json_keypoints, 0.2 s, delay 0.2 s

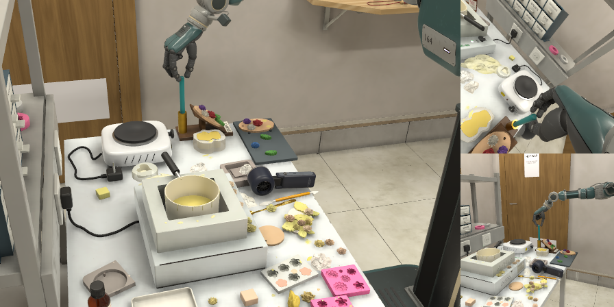R 632 -359 192, -2 -1 -100, 97 26 -2, 14, tips 14 32 125, 25 62 126, 6 59 125, -10 43 57, -22 41 51. Base. Camera 896 1092 831, -23 -82 -52, -97 26 2
{"arm": {"points": [634.3, -357.8, 311.8, 616.0, -363.7, 192.1, 648.5, -355.1, 191.5], "thumb": [14.3, 32.0, 124.7], "index": [24.8, 61.8, 125.9], "middle": [5.9, 59.4, 124.6], "ring": [-10.0, 42.5, 56.5], "little": [-21.7, 41.4, 51.1]}, "base": [0.0, 0.0, 0.000]}

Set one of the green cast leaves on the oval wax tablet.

{"arm": {"points": [627.6, -352.3, 337.0, 604.8, -359.2, 217.5, 646.1, -348.3, 216.6], "thumb": [15.3, 27.8, 124.2], "index": [24.0, 65.8, 125.2], "middle": [5.9, 65.4, 125.6], "ring": [-10.0, 40.5, 62.5], "little": [-21.9, 40.1, 56.4]}, "base": [-0.2, -0.1, 0.000]}
